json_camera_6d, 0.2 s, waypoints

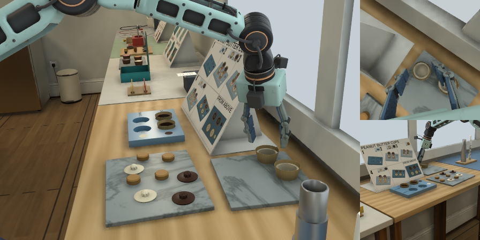R 215 40 877, 24 75 61, 86 13 -50, 69. Camera 436, -5 -93 -36
{"arm": {"position": [0.215, 0.040, 0.877], "rotation": [0.459, -0.643, 0.614, 0.856, 0.134, -0.499], "gripper": 0.069}}

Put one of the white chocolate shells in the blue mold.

{"arm": {"position": [0.216, 0.059, 0.884], "rotation": [0.468, -0.641, 0.609, 0.850, 0.137, -0.509], "gripper": 0.069}}
